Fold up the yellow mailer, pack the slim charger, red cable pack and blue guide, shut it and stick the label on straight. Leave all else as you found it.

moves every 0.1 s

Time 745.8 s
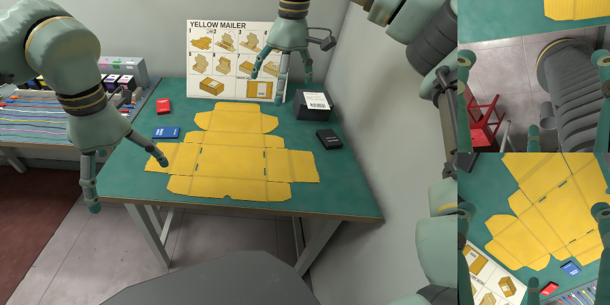C544 R534564380500600500405500469142t500418647i571541647m429541647e582523331 L448581322500600500595500531142t500582647i571459647m429459647e392522280 E482544

R500499498 L500499499
R499499499
R495499500501497502500
R487499502502493505500
R477499504503487510500e493506505
R466499506504483514500e491506505
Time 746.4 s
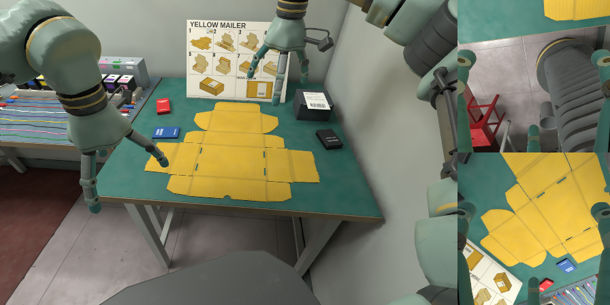C544 R531564381496600501407496464142t500418647i571541647m429541647e581524331 L449581322500600500595500531142t500582647i571459647m429459647e392522280 E482544

R455497508506478519500e490508506
R444494508508475524500e489510507
R435489508511474528500e488513508
R429483507513474532500e488515508
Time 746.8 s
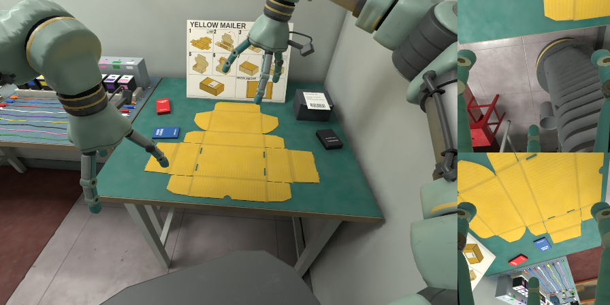C544 R515563384473596504422480441142t500418647i571541647m429541647e579526333 L449581322500600500595500531142t500582647i571459647m429459647e392522280 E482544

R426475506514476536500e488516508
R427467506515478538500e488517508
R431460506515482539500e488517508
R438455506515487538500e489517507
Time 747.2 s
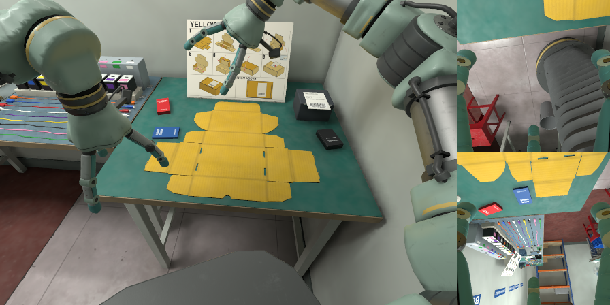C544 R491554387437578506450466420142t500418647i571541647m429541647e575530335 L449581322500600500595500531142t500582647i571459647m429459647e392522280 E482544

R447454506513491536500e490517506
R457455507512495533500e492516505
R467459507509497529500e491514505
R477466506507499523500e493511504
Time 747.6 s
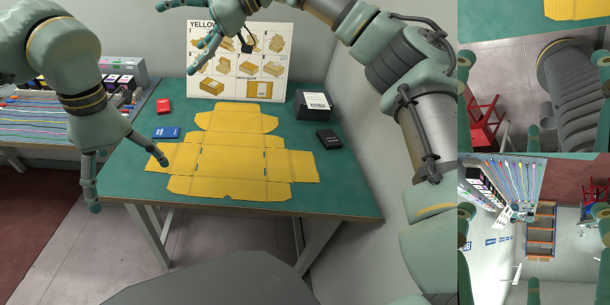C544 R475540389413549508470462412142t500418647i571541647m429541647e573535337 L449581322500600500595500531142t500582647i571459647m429459647e392522280 E482544

R486474504505500516500
R492484502503501510500
hold
R499496499501500502500
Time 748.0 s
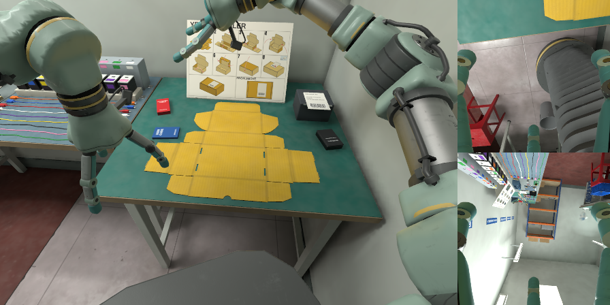C544 R472534391407536510476462411142t500418647i571541647m429541647e573537337 L449581322500600500595500531142t500582647i571459647m429459647e392522280 E482544

hold
hold
hold
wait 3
R499498496
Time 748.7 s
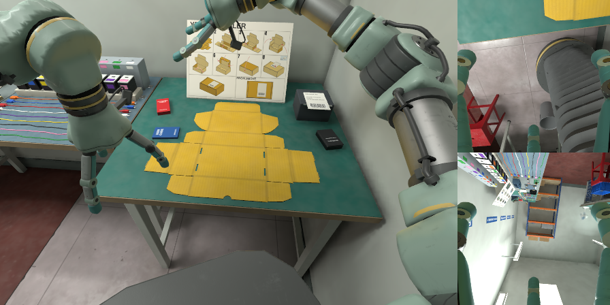C544 R472534391407535510476462410142t500418647i571541647m429541647e573537337 L449581322500600500595500531142t500582647i571459647m429459647e392522280 E482544

hold
hold
R500498498
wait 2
R500497498 L500497498
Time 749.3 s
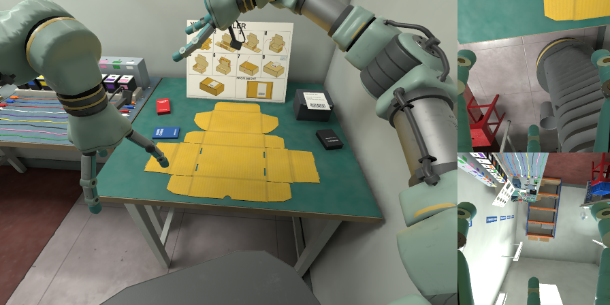C544 R471533390407535510476462410142t500418647i571541647m429541647e573537337 L449581322500600500595500531142t500582647i571459647m429459647e392522280 E482544

R500492498e496495501 L500493498e500496501
R500485498e496487501 L500486498e500488501
R500476498e496478501 L499477499e500480501
R500469498e496472501 L499469499e501473500
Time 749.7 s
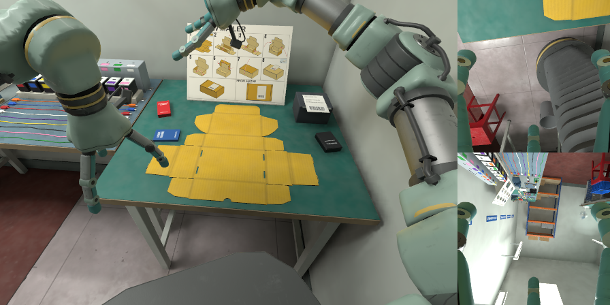C544 R471533390407535510476462410142t500418647i571541647m429541647e573537337 L449581322500600500595500531142t500582647i571459647m429459647e392523280 E482544

R500464498e495469501 L499464499e501469500
R500465498e495469501 L500465499e501469500
R499466498e495470501 L500467498e501470501
R499469498e496471501 L500470498e501471502
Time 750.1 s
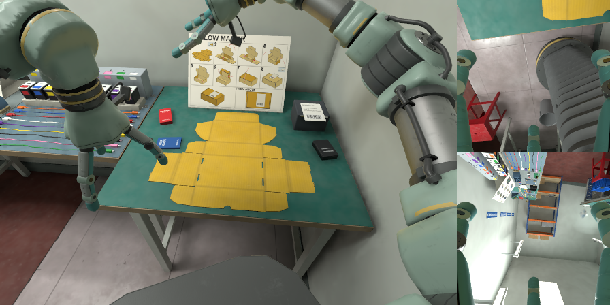C544 R471531390407535510476462410142t500418647i571541647m429541647e573537337 L448579322500600500595500531142t500582647i571459647m429459647e392522280 E482544

R499469498e496471501 L500469498e501471501
R500470498e496472501 L500470499e501472501
R500472498e496474501 L500471499e501474501
R500474498e497475501 L500473499e501476502
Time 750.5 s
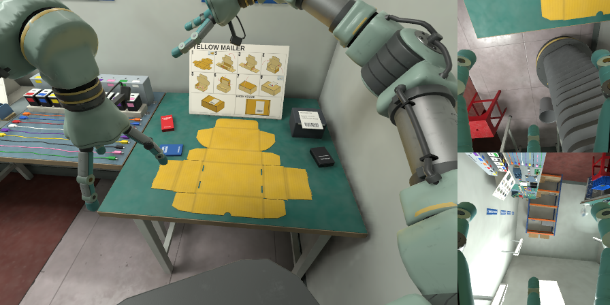C544 R471531390407535510476462410142t500418647i571541647m429541647e572536337 L448579322500600500595500531142t500582647i571459647m429459647e392521280 E482544

R500473498e496475501 L500473498e501475502
R500472498e496474501 L500473498e500475502
R500475498e497476502 L500476498e500476502
R500481498e498481502 L500482499e500482503
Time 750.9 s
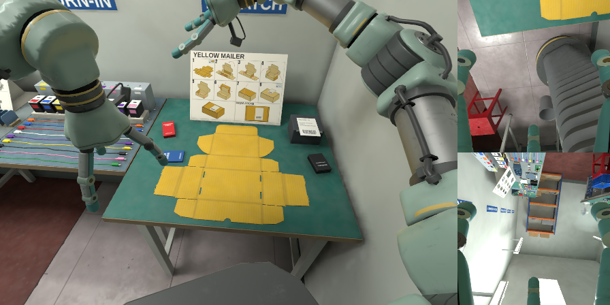C544 R471532390407535510476462410142t500418647i571541647m429541647e573537337 L449580321500600500595500531142t500582647i571459647m429459647e392522280 E482544

L500490499
hold
hold
hold
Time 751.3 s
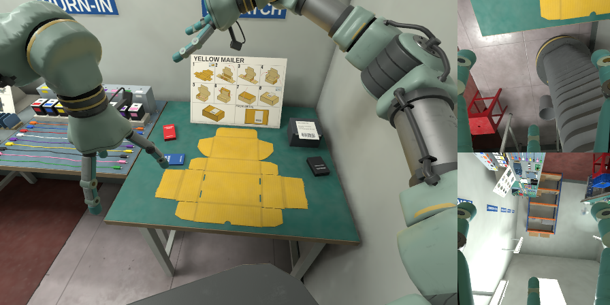C544 R471534390407535510476462410142t500418647i571541647m429541647e573537337 L449582322500600500595500531142t500582647i571459647m429459647e392522280 E482544

hold
hold
hold
B500502498
B501510489
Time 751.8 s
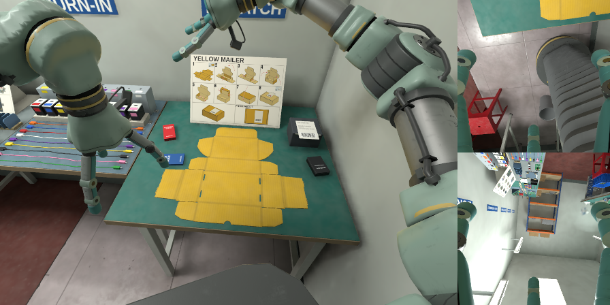C544 R471533390407535510476462410142t500418647i571541647m429541647e573537337 L448581322500600500595500531142t500582647i571459647m429459647e391522280 E482544

B502521476
B503534463
B505545452
B506554442
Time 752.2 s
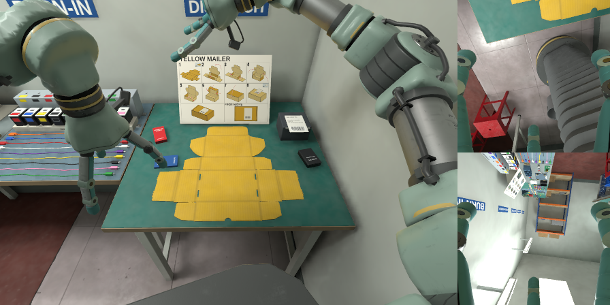C544 R470533390407535510476462410142t500418647i571541647m429541647e571536337 L447581321500600500595500531142t500582647i571459647m429459647e389522279 E482544

B508560434
B508564429
B509567426
B509566427
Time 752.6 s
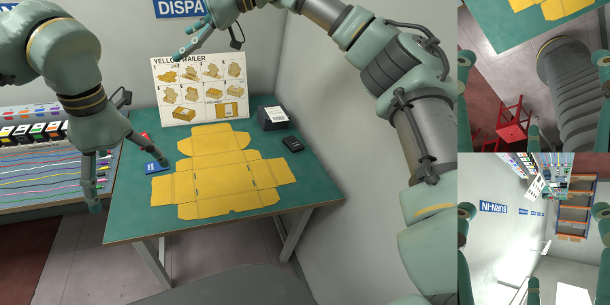C544 R471533391407535510476462410142t500418647i571541647m429541647e573537340 L448581322500600500595500531142t500582647i571459647m429459647e394522278 E482544

B509563431
B508557437
B506550445
B504541455
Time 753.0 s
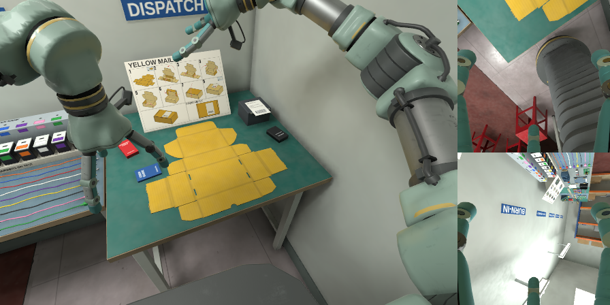C544 R472533390407536510476463410142t500418647i571541647m429541647e575537339 L449581322500600500595500531142t500582647i571459647m429459647e394522279 E482544

B503530467
B502518480
hold
hold
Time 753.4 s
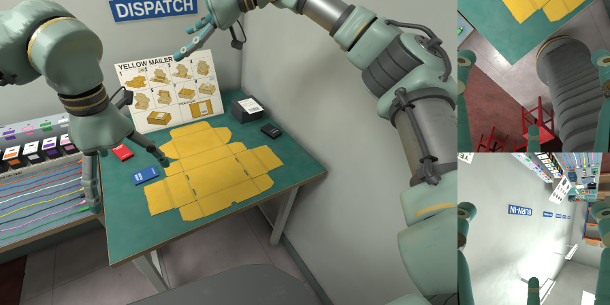C544 R472533390407535510476463410142t500418647i571541647m429541647e575537337 L449581322500600500595500531142t500582647i571459647m429459647e393522281 E482544

R503499499
hold
hold
hold
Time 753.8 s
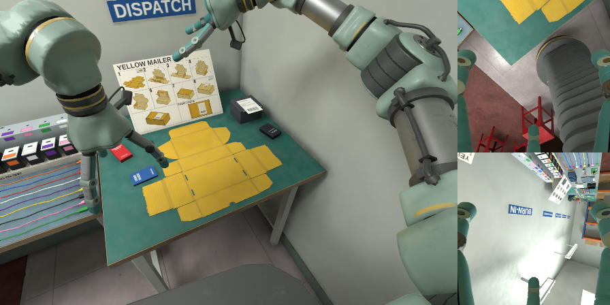C544 R471533390407535510476462410142t500418647i571541647m429541647e573537337 L449581322500600500595500531142t500582647i571459647m429459647e391522280 E482544

hold
R499497498501500501500
R498494499501500503500
R495490499502500506500
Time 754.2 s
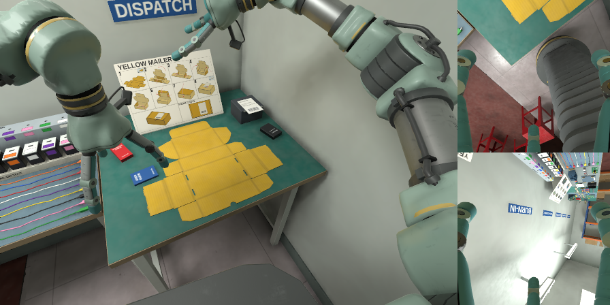C544 R471532390406534510477463410142t500418647i571541647m429541647e573537337 L449581322500600500595500531142t500582647i571459647m429459647e392522280 E482544

R490485500504500509500
R486480501505500512500e489505504
R484475502507500514500e489506503
R483470504507501517500e488506503
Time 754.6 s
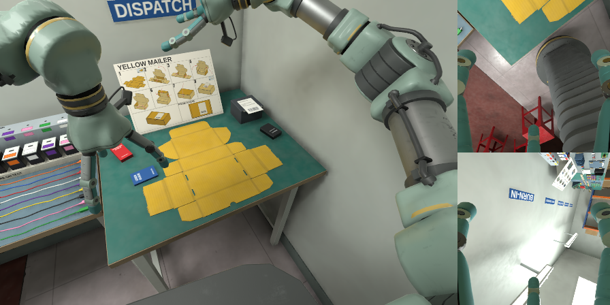C544 R467526391403521511481465408142t500418647i571541647m429541647e571538338 L449581322500600500595500531142t500582647i571459647m429459647e392522280 E482544

R484465506508503520500e485510505
R485462509508505523500e486512504
R489460513507508525500e483515506
R492458518506510526500e483515504
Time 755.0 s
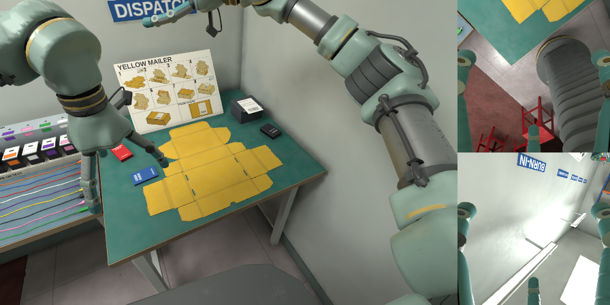C544 R462514395402496517485469406142t500418647i571541647m429541647e568541339 L449581322500600500595500531142t500582647i571459647m429459647e392522280 E482544

R497458523505513527500e480518505
R503462528503517527500e480521505
R509467534501520527500e481522503
R515475539497523525500
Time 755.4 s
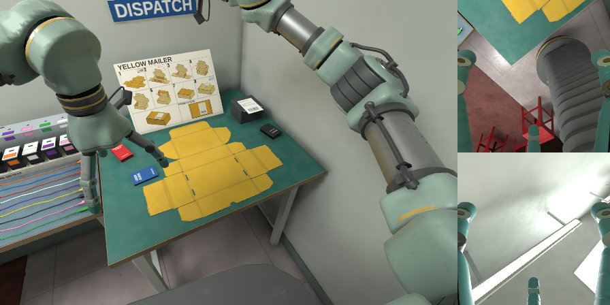C544 R463502405411468533478466408142t500418647i571541647m429541647e564546340 L449581322500600500595500531142t500582647i571459647m429459647e392522280 E482544

R521484545494526523500
R525496549490528520500
R529511551485529517500e477525502
R530526551481529513500e476527501
